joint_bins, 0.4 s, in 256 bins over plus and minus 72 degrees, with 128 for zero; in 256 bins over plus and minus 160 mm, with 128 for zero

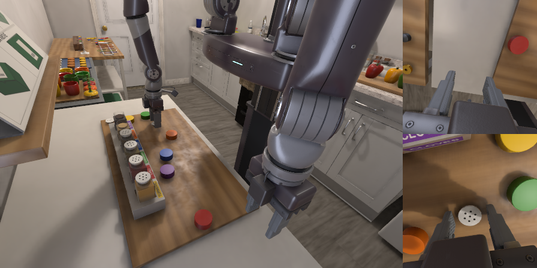R joints 6 56 43 94 1 -12 -6, 321 -215 33, 0 0 -100, 0 -100 0, 53. L joints 42 37 29 108 -2 5 -40, 298 401 164, 0 0 -100, 0 -100 0, 47. Torso joints 873. Base. Camera 525 525 495, -43 -71 -57, -88 47 7

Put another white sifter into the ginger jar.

128 129 128 127 128 128 128 86 128 128 128 128 128 128 128 127 128 128 128 128
